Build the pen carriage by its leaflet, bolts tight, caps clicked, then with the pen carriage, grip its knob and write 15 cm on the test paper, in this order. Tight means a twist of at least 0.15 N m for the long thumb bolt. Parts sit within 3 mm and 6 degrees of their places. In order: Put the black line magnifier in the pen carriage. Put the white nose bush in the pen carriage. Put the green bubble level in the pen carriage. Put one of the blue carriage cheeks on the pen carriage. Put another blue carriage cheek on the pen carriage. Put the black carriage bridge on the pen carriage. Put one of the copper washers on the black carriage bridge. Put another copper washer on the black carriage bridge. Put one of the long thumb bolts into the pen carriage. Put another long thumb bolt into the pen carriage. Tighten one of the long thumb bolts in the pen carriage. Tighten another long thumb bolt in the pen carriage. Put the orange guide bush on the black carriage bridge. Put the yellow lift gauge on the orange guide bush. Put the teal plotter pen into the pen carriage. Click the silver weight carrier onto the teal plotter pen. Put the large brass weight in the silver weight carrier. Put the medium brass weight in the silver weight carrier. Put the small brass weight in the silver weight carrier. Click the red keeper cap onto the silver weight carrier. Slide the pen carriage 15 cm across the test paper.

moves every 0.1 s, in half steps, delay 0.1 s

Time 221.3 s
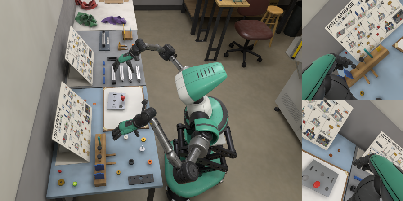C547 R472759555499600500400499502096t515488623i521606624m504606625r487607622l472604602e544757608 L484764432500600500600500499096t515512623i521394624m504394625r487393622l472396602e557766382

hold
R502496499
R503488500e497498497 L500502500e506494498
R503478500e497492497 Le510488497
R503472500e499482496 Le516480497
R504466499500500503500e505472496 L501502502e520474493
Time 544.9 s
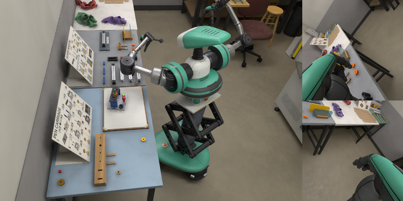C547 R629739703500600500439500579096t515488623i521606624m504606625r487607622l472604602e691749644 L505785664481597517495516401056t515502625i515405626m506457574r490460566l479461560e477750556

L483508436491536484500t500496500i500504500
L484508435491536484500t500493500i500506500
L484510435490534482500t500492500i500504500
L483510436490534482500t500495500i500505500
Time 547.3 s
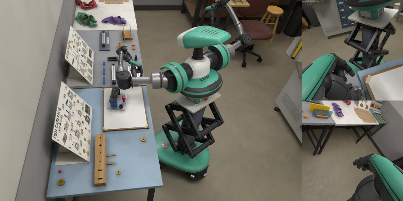C547 R629739703500600500439500579096t515488623i521606624m504606625r487607622l472604602e691749644 L492806593507587452401500486020t515478624i515429625m506456574r490460566l478461559e473762535

L498512486
Lr500500501
hold
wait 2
L500510500
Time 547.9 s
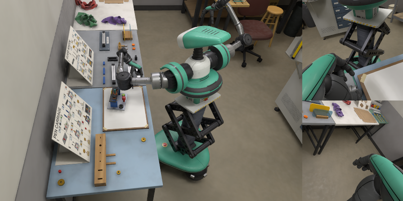C547 R629739703500600500439500579096t515488623i521606624m504606625r487607622l472604602e691749644 L492808591506587450401500489022t515478624i515428625m506456574r490460566l478461559e473763534

L498522501500498500500
L498534501
L498536501500498500500
L501534502
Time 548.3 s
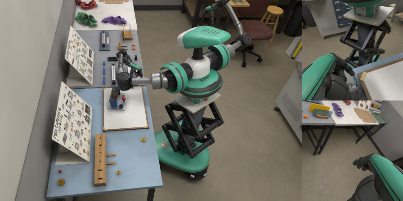C547 R629739703500600500439500579096t515488623i521606624m504606625r487607622l472604602e691749644 L492811591506586450401500488022t515478624i515428625m506456574r490460566l478461559e474764534

L501528502
L500524500
L502520499
L500512500
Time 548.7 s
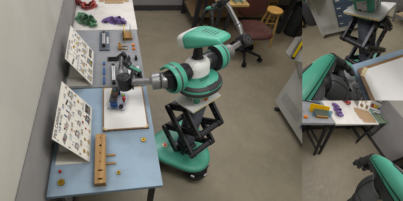C547 R629739703500600500439500579096t515488623i521606624m504606625r487607622l472604602e691749644 L492818591507586450401500487022t515478624i515428625m506456574r490460566l478461559e474767535

L500504500
hold
Lt500498500i500502500
Lt500496500i500505500
Lt500496500
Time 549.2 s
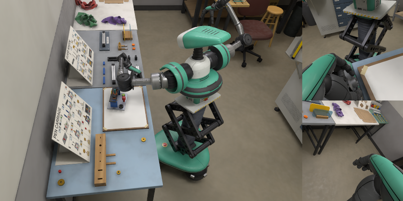C547 R629739703500600500439500579096t515488623i521606624m504606625r487607622l472604602e691749644 L492819591507586450401500487020t515478624i515429625m506456574r490460566l478461559e474767535

Lt500496500i500505500
Lt500496500i500505500
Li500505500
Lt500496500i500505500
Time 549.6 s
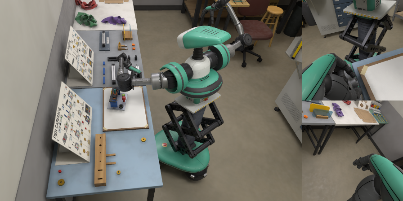C547 R629739703500600500439500579096t515488623i521606624m504606625r487607622l472604602e691749644 L492819591507586450401500487013t516473624i516434625m506456574r490460566l478461559e474767535

Lt499496500i500505500
Li500503500m500501500
Lt500497499i501504499r500500499
Lt501492498i502509497m500500497r500500497l501499498
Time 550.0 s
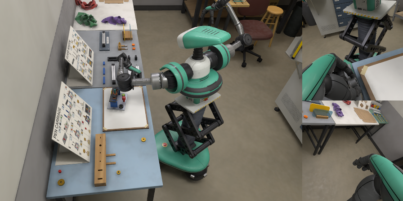C547 R629739703500600500439500579096t515488623i521606624m504606625r487607622l472604602e691749644 L492819591507586450401500487009t515471625i515438626m506456575r490460566l478461559e474767535

Lt501487496i502514495m500500497
Lt501486496m500500497r500500497l501499497
Lt501487496i501512496m500500497r500500497
Lt501492498i501507498m500500497r500500497l500500498
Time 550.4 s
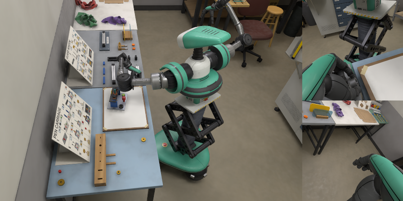C547 R629739703500600500439500579096t515488623i521606624m504606625r487607622l472604602e691749644 L492819591507586450401500487007t515470624i516440625m506456571r490460563l479460556e474767535

Lt501494499i501506499m500500497r500500497l500500498
Lm500500497r500500497l500500498
Li501507498m500500497r500499498l500499498
L500496500m500500497
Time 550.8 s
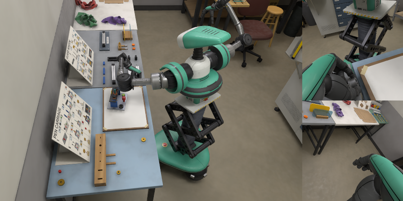C547 R629739703500600500439500579096t515488623i521606624m504606625r487607622l472604602e691749644 L492819591507586450401500487008t515470624i516439626m506456568r490460560l479460554e474767535

L500488500
L500480500i501506498r500499499
L500476500
L500476500e497486497
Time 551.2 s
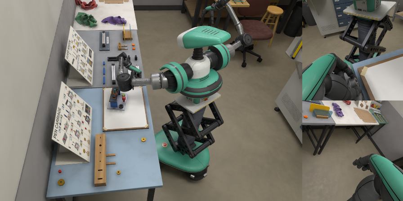C547 R629739703500600500439500579096t515488623i521606624m504606625r487607622l472604602e691749644 L492817591507586450401500487008t515471625i516439625m507456565r490459558l478459553e474766534

L500478500
L500484500
hold
hold
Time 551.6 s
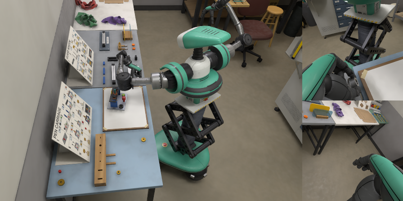C547 R629739703500600500439500579096t515488623i521606624m504606625r487607622l472604602e691749644 L492813591507587450401500487008t515471625i516439625m507456565r490458558l478459553e474764534

hold
L500496494504500502500
L501488489510500502500
L500480482517500501500
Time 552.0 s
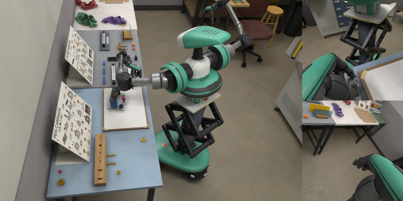C547 R629739703500600500439500579096t515488623i521606624m504606625r487607622l472604602e691749644 L492813591506587452401500487008t515471625i516439625m507456565r490458558l478459553e474764534

L501476476523500502500
L501474467528500502500
L500476460532498504500t501492498
L499484462535498504500t501493498
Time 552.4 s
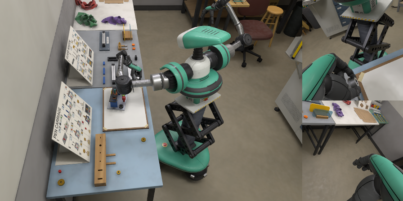C547 R629739703500600500439500579096t515488623i521606624m504606625r487607622l472604602e691749644 L492808586504594467401500487008t515471625i516439625m507456565r490458558l478459553e474762523

L500492469538498505500
L501496467538500505500
L501498465538498505500
L500500460539498506500t501492498i501507498
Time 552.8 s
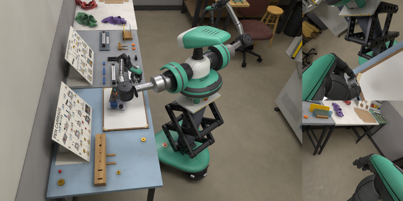C547 R629739703500600500439500579096t515488623i521606624m504606625r487607622l472604602e691749644 L492807579500600496401499486008t516470624i516439625m507456565r490458558l478459553e479756500

L500502460539498506500
L500502460539500506500t501493498
L500502460541500505500
L500502460541498505500e573470419
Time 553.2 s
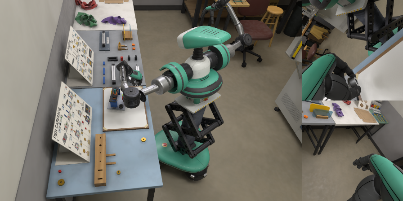C547 R629739703500600500439500579096t515488623i521606624m504606625r487607622l472604602e691749644 L492808573495598520401498485008t516470624i516439625m507456565r490458558l478459553e487751487

L502504459538498505500
L500504460539498506500
L500504460539498506500
L500504460539498506500
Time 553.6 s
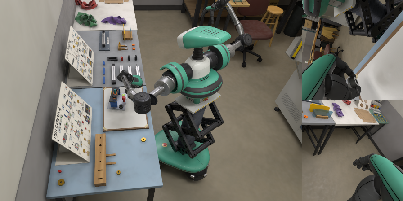C547 R629739703500600500439500579096t515488623i521606624m504606625r487607622l472604602e691749644 L492808566491588546401499483008t516470624i516439625m507456565r490458558l478459553e503745472

L502506462538500505500
L500506466538500505500
L500506469536500506500e566530470
L501506476531500505500e559542474
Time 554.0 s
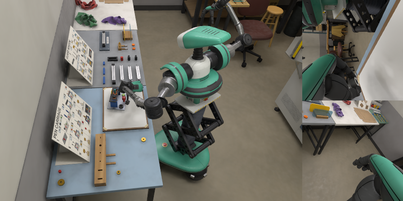C547 R629739703500600500439500579096t515488623i521606624m504606625r487607622l472604602e691749644 L493809560488572568402500482008t516470624i516439625m507456565r490458558l478459553e518745463

L501508483527500504500e548552483
L500510484518500503500e533538490
L500516482510500502500e528528492
L500522482503500500500
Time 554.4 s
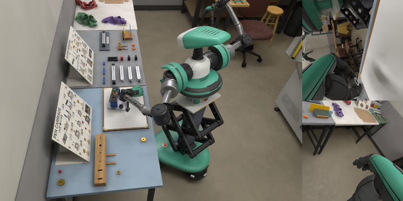C547 R629739703500600500439500579096t515488623i521606624m504606625r487607622l472604602e691749644 L493810557485559579402500482008t516470624i516439625m507456565r490458558l478459553e528754460

L500530482
L500530484
L501526489
L500516494
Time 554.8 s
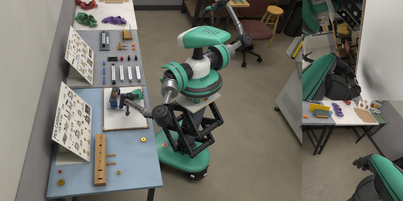C547 R629739703500600500439500579096t515488623i521606624m504606625r487607622l472604602e691749644 L493816553485559579402500482008t516470624i516439625m507456565r490458558l478459553e530756459

hold
hold
hold
L500502500
L500506500
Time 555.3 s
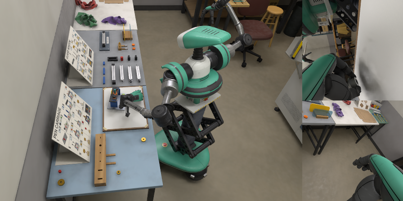C547 R629739703500600500439500579096t515488623i521606624m504606625r487607622l472604602e691749644 L493817553485559579402500482008t516470624i516439625m507456565r490458558l478459553e530756459

L500508500
L500506500
L500506500
L499506498
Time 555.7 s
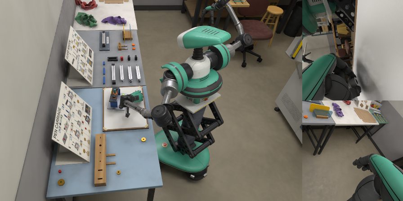C547 R629739703500600500439500579096t515488623i521606624m504606625r487607622l472604602e691749644 L493819553485559579402500482008t516470624i516439625m507456565r490458558l478459553e529756459

L499506498
L500504500
L500500500t501492499i501508498
Lt501491498i501509497m500499499r499499499l500500499
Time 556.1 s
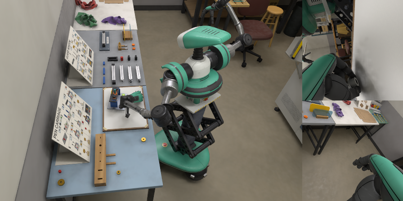C547 R629739703500600500439500579096t515488623i521606624m504606625r487607622l472604602e691749644 L493819553485559579402500482008t515470624i516439625m507456565r490458558l478459553e529756459

Lm500499498l500499499
Lr500499498l500499498
Lt502491498
hold
Lt502493498i501506498
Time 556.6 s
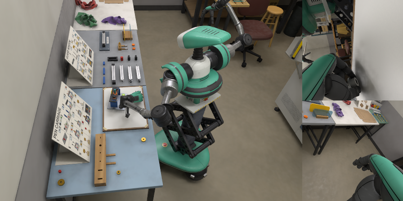C547 R629739703500600500439500579096t515488623i521606624m504606625r487607622l472604602e691749644 L493819553485559579402500482008t515470624i515439625m507455563r490457556l478458551e529756459

Lr500500501l501500501
Lm500500501l501501501
hold
L500502500
hold
